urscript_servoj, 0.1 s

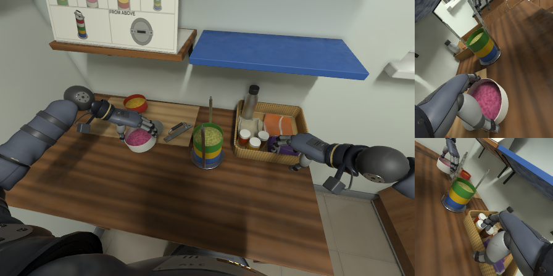R joints 60 80 -76 135 57 -33 24, 427 -196 148, 18 17 -97, 72 65 24, 59, tips 15 10 125, 24 84 126, 7 84 126, -10 40 66, -21 39 60. L joints 25 62 -22 98 95 -76 -54, 476 334 97, 0 0 -100, -33 94 0, 96, tips 16 10 123, 21 -111 120, 4 -111 125, -13 -108 121, -28 -103 103. Torso joints 692. Base. Head 8 52. Camera 125 11 596, 61 9 -79, 14 -99 0
servoj([1.0419, 1.4049, -1.3306, 2.3588, 0.9909, -0.5789, 0.4163]) # right
rq_move(98) # right
set_thumb([0.015, 0.010, 0.125]) # right
set_index([0.024, 0.084, 0.126]) # right
set_middle([0.007, 0.084, 0.126]) # right
set_ring([-0.010, 0.040, 0.066]) # right
set_little([-0.021, 0.039, 0.060]) # right
servoj([0.4351, 1.0760, -0.3799, 1.7121, 1.6528, -1.3315, -0.9475]) # left
rq_move(0) # left
set_thumb([0.016, 0.010, 0.123]) # left
set_index([0.021, -0.111, 0.120]) # left
set_middle([0.004, -0.111, 0.125]) # left
set_ring([-0.013, -0.108, 0.121]) # left
set_little([-0.028, -0.103, 0.103]) # left
set_torso([0.692])
set_base([0.000, 0.000, 0.0000])
set_head([0.1403, 0.9079])

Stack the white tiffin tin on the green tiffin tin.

servoj([1.0414, 1.4064, -1.3309, 2.3595, 0.9909, -0.5773, 0.4159]) # right
set_ring([-0.010, 0.040, 0.067]) # right
set_little([-0.021, 0.040, 0.059]) # right
servoj([0.4892, 1.0497, -0.4028, 1.7342, 1.6444, -1.3748, -0.9255]) # left
rq_move(15) # left
set_thumb([0.012, -0.015, 0.124]) # left
set_index([0.019, -0.088, 0.125]) # left
set_middle([0.006, -0.087, 0.126]) # left
set_ring([-0.011, -0.098, 0.123]) # left
set_little([-0.028, -0.104, 0.103]) # left
set_base([0.000, 0.000, -0.0001])
set_head([0.1423, 0.9080])
